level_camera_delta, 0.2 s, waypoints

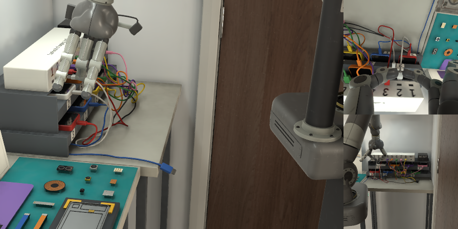R -183 409 1164, -21 98 -2, -6 -3 -100, 8, tips 0 -17 159, 30 121 160, 0 14 161, -30 121 160. Base. Camera 1415, 2 39 92, 100 -4 0

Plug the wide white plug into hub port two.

R500500500500500500492t500508495i500505495m500487493r500505495
